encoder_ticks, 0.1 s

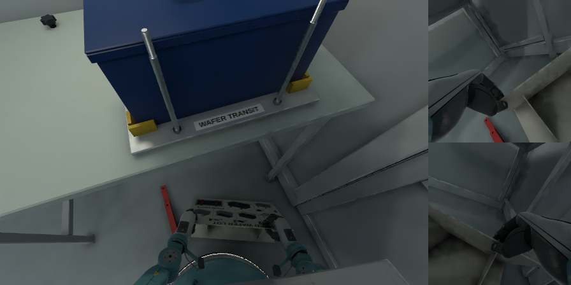R joints 2 29 -47 67 72 34 -12, 304 -221 248, 24 31 -92, 96 -20 18, 0, tips 16 40 124, 23 53 125, 5 56 124. L joints 8 8 -39 68 -84 -18 104, 362 58 248, 13 -17 -98, -96 20 -17, 0, tips 15 -40 124, 19 -53 125, 5 -54 125. Torso joints 24. Base. Head -8 62. Camera 281 -9 1046, 47 -6 -88, -14 -99 0
2076,2375,1517,2813,2870,2437,1916,0,16,40,124,23,53,125,5,56,124,2142,2138,1600,2819,1089,1843,3229,0,15,-40,124,19,-53,125,5,-54,125,24,0,0,2048,1958,2753

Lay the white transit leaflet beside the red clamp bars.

2078,2366,1524,2818,2878,2426,1899,0,18,61,114,20,39,118,5,50,122,2144,2143,1610,2823,1122,1855,3198,0,18,-61,115,19,-39,119,5,-46,121,24,0,0,2048,1960,2753
